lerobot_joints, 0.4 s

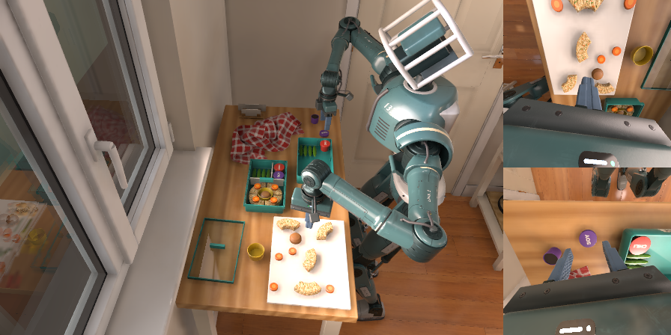R joints 109 62 -116 141 -91 78 64, 288 -213 62, 0 -1 -100, -23 97 0, 55. L joints 87 83 -73 116 -84 102 -70, 363 392 151, 1 -1 -100, 98 -22 1, 0. Torso joints 416. Base. Camera 438 1136 1099, 9 -71 -70, -100 -10 -3
{"right_j1.pos": 109.5, "right_j2.pos": 61.7, "right_j3.pos": -116.4, "right_j4.pos": 141.3, "right_j5.pos": -91.2, "right_j6.pos": 77.6, "right_j7.pos": 64.3, "right_grip.pos": 50, "left_j1.pos": 86.8, "left_j2.pos": 83.4, "left_j3.pos": -73.4, "left_j4.pos": 115.7, "left_j5.pos": -84.4, "left_j6.pos": 101.7, "left_j7.pos": -69.6, "left_grip.pos": 0, "t1.pos": 416.1, "forward.pos": 0.0, "left.pos": 0.0, "turn_left.pos": 0.0}

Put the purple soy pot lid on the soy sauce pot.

{"right_j1.pos": 109.5, "right_j2.pos": 61.7, "right_j3.pos": -116.4, "right_j4.pos": 141.3, "right_j5.pos": -91.2, "right_j6.pos": 77.6, "right_j7.pos": 64.3, "right_grip.pos": 50, "left_j1.pos": 86.7, "left_j2.pos": 83.8, "left_j3.pos": -73.3, "left_j4.pos": 114.7, "left_j5.pos": -84.7, "left_j6.pos": 101.8, "left_j7.pos": -69.9, "left_grip.pos": 0, "t1.pos": 416.1, "forward.pos": 0.0, "left.pos": 0.0, "turn_left.pos": 0.0}
